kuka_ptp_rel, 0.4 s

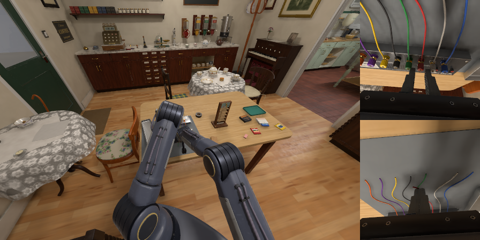R joints -52 79 -11 57 -11 31 14, 526 302 789, 37 33 -87, -67 74 0, 0. L joints -6 56 -44 75 -5 14 33, 655 463 809, 48 42 -77, -66 75 0, 19. Torso joints 435. Camera 48 42 1457, 66 35 -66, 47 -88 0

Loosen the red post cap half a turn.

R: PTP_REL {A1 -0.03, A2 0.07, A3 0.00, A4 -0.10, A5 0.00, A6 0.06, A7 0.02}
R: GRIP(2.5)
L: PTP_REL {A1 12.45, A2 -8.65, A3 18.30, A4 1.86, A5 -5.77, A6 -2.36, A7 -18.78}
L: GRIP(27.5)
